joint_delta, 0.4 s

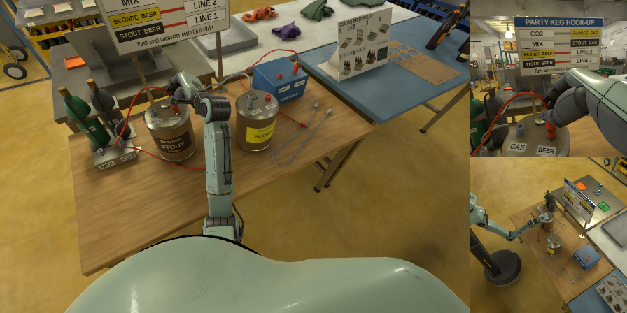R joints 27 25 110 34 -68 19, 743 -148 315, 60 47 -64, 79 -47 39, 7, tips 20 42 149, 31 68 151, 8 67 150, -13 49 80. Torso joints 577. Base. Head -30 54. Camera 93 -37 798, 51 -29 -81, -50 -87 0

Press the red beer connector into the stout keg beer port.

R500500499500501500493t499499500i500490500m500490500r500500501 B500500500
